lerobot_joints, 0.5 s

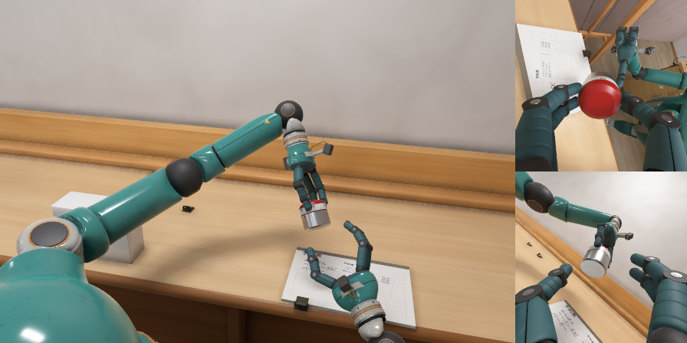R joints 57 11 1 90 109 -54 -18, 575 23 181, 20 90 39, 65 -42 64, 84, tips 0 -51 146, 12 50 146, -12 50 146. L joints 107 46 -36 45 -70 107 -112, 606 124 209, -15 -68 -72, -80 -34 49, 53, tips 0 35 145, 12 -34 146, -12 -37 147. Torso joints 423. Camera 59 -474 671, 50 76 -43, 84 -54 2
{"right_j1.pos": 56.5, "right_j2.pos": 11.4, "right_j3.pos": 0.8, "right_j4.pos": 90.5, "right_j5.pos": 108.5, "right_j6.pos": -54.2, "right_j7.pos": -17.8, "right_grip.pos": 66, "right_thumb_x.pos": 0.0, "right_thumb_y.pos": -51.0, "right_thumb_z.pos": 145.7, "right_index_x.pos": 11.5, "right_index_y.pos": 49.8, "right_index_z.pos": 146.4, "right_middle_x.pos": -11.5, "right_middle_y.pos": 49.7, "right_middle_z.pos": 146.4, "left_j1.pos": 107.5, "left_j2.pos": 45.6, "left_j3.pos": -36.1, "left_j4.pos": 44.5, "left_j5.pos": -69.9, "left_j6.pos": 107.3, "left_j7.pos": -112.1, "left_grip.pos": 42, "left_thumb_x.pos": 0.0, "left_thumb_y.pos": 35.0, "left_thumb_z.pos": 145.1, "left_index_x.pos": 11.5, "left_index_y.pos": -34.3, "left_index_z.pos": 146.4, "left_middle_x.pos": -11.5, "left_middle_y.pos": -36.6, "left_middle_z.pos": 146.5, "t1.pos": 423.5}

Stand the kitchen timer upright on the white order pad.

{"right_j1.pos": 50.3, "right_j2.pos": 13.4, "right_j3.pos": 2.8, "right_j4.pos": 96.7, "right_j5.pos": 110.4, "right_j6.pos": -56.4, "right_j7.pos": -16.8, "right_grip.pos": 67, "right_thumb_x.pos": 0.0, "right_thumb_y.pos": -50.9, "right_thumb_z.pos": 145.8, "right_index_x.pos": 11.5, "right_index_y.pos": 49.9, "right_index_z.pos": 146.2, "right_middle_x.pos": -11.5, "right_middle_y.pos": 49.9, "right_middle_z.pos": 146.2, "left_j1.pos": 115.4, "left_j2.pos": 43.3, "left_j3.pos": -55.0, "left_j4.pos": 51.0, "left_j5.pos": -80.4, "left_j6.pos": 107.0, "left_j7.pos": -110.1, "left_grip.pos": 30, "left_thumb_x.pos": 0.0, "left_thumb_y.pos": 12.0, "left_thumb_z.pos": 139.1, "left_index_x.pos": 11.5, "left_index_y.pos": -15.7, "left_index_z.pos": 142.3, "left_middle_x.pos": -11.5, "left_middle_y.pos": -16.4, "left_middle_z.pos": 142.5, "t1.pos": 423.4}
